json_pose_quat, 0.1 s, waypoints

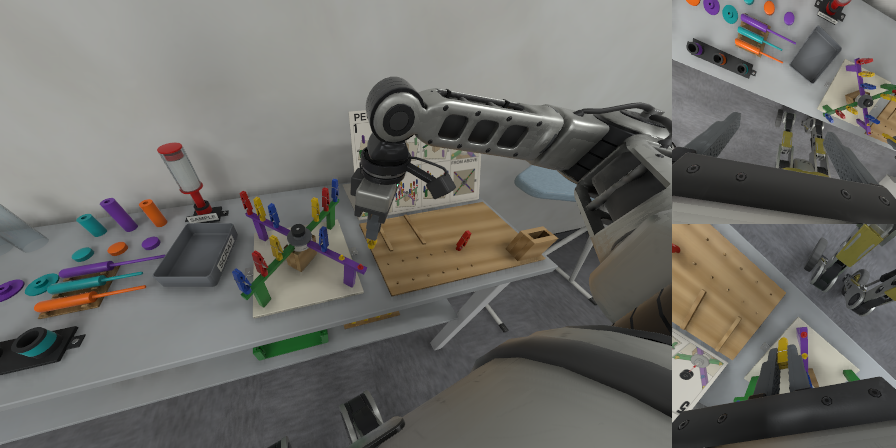R 350 -215 172, -1 0 -100, -68 73 0, 11. L 437 230 425, 0 0 -100, 0 -100 0, 110. Base. Head -24 45. Camera 114 -33 475, 65 -29 -71, -41 -91 0
{"right": {"position": [0.350, -0.215, 0.172], "rotation": [0.003, 0.366, -0.930, 0.000], "gripper": 0.011}, "left": {"position": [0.437, 0.230, 0.425], "rotation": [0.001, -1.000, 0.000, 0.000], "gripper": 0.110}, "base": [0.000, 0.000, 0.000], "head": [-0.419, 0.784]}

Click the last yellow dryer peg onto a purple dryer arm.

{"right": {"position": [0.366, -0.163, 0.174], "rotation": [0.000, 0.336, -0.942, -0.002], "gripper": 0.000}, "left": {"position": [0.437, 0.229, 0.425], "rotation": [0.000, -1.000, 0.000, 0.000]}, "base": [0.001, 0.000, 0.000], "head": [-0.420, 0.779]}
